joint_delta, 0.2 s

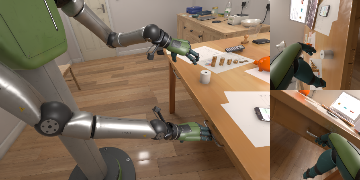R joints 28 -4 -38 39 9 -5 18, 620 48 16, 28 28 -92, 88 31 36, 96, tips 15 -8 124, 21 102 125, 4 104 126, -12 103 122, -28 101 104. L joints 16 36 -27 109 -1 -69 7, 571 309 255, 26 52 -81, -94 33 -9, 87, tips 14 5 125, 24 -98 126, 6 -98 126, -10 -40 66, -22 -39 59. Camera 551 -385 570, -30 77 -56, 95 27 -14

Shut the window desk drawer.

R513493497477504508501499t500500501i500500499m500503499r500500500l500500499 L500500500500501501500501t500500500i500500500m500500500r500500500l500499500
